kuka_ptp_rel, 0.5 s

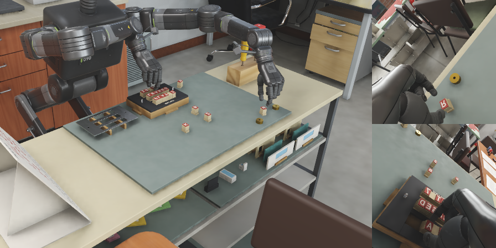R joints 123 8 -92 122 71 -96 115, 407 55 73, 1 2 -100, 100 -2 1, 12, tips 15 27 124, 15 64 126, 6 45 62, -11 42 56, -22 42 51. L joints 115 37 -99 53 101 -55 -6, 747 294 69, 0 0 -100, -94 35 -1, 15, tips 15 -26 124, 15 -68 125, 6 -43 74, -10 -41 66, -22 -39 59. Torso joints 125. Base. Camera 1498 -897 793, -59 62 -52, 70 71 4

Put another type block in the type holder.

R: PTP_REL {A1 0.00, A2 1.52, A3 3.29, A4 -0.82, A5 -0.63, A6 5.55, A7 -13.51}
R: GRIP(15.4)
R: SET_index({index_x 0.0, index_y 1.3, index_z 0.0})
R: SET_middle({middle_x 0.0, middle_y -0.7, middle_z 5.3})
R: SET_ring({ring_x 0.2, ring_y -1.4, ring_z 5.7})
R: SET_little({little_x 0.4, little_y -1.5, little_z 5.4})
L: PTP_REL {A1 -0.54, A2 -0.03, A3 0.13, A4 -0.16, A5 -0.12, A6 0.37, A7 -0.17}
L: GRIP(14.8)
